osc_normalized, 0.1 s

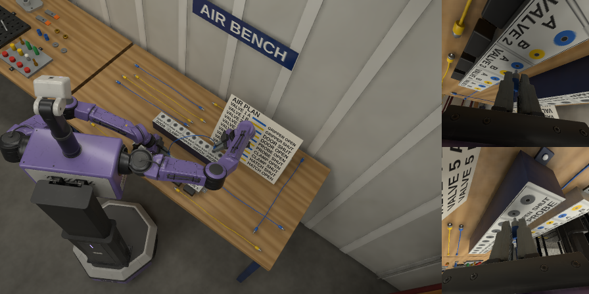R 332 -548 108, -10 58 -81, -99 -17 0, 13. L 276 -300 79, 0 -59 -81, 100 -1 0, 13. Base. Camera -515 -476 1657, 48 -5 -87, 9 -99 11

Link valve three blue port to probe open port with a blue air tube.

[0.000, 0.000, 0.000, 0.000, 0.000, 0.000, 0.99, 0.000, 0.000, 0.000, 0.000, 0.000, 0.000, 1.00, 0.000, 0.000, 0.000]
